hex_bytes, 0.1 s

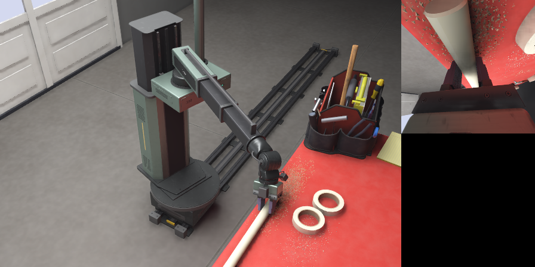R 231 1207 1071, -3 92 -38, 83 -19 -52, 31. Base. Camera 1233, -1 62 78, 100 1 0

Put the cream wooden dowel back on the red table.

7107FC857800800800BC2800800800
